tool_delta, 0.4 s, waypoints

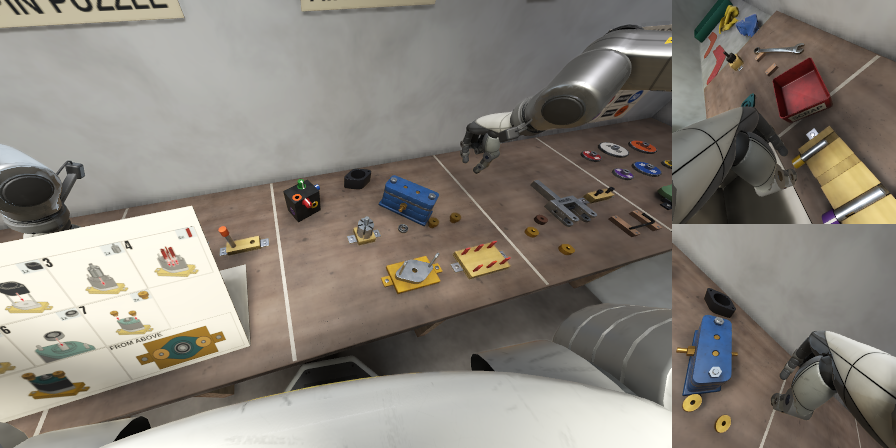R 336 348 462, 14 99 4, -29 0 96, 13, tips 15 30 134, 17 72 135, 7 47 80, -11 43 71. L -498 441 235, 32 95 0, 92 -31 24, 12, tips 15 -31 134, 16 -71 135, 7 -47 80, -11 -43 71. Base. Head -9 52. Camera 1366, 0 79 61, 100 0 0

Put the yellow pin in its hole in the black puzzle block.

R500500500500500500499t500500500i500500500m500500500r500500500 L503487541500500500501t501500501i500500500m500500500r500500500 B500500500 E500499
